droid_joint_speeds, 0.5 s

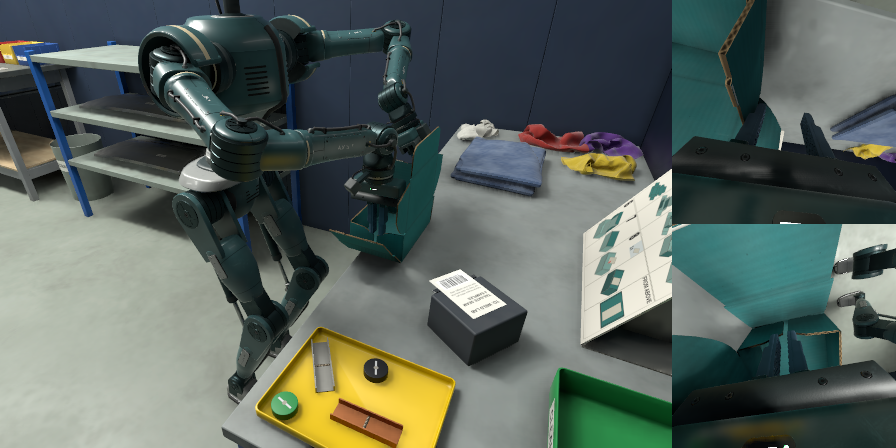R joints 75 31 -90 96 74 -83 -21, 463 -110 874, 4 -1 -100, -100 6 -4, 12. L joints 97 40 -116 115 49 -63 88, 505 151 930, 55 0 -83, 3 100 2, 50. Torso joints 418. Base. Camera 730 -848 1341, -39 77 -50, 89 45 0

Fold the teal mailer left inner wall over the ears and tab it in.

[0.02, 0.01, 0.01, 0.02, 0.02, -0.02, 0.00, 0.87, -0.08, -0.30, 0.07, -0.11, 0.00, -0.11, 0.16, 0.46, -0.013, 0.000, 0.000, 0.000]
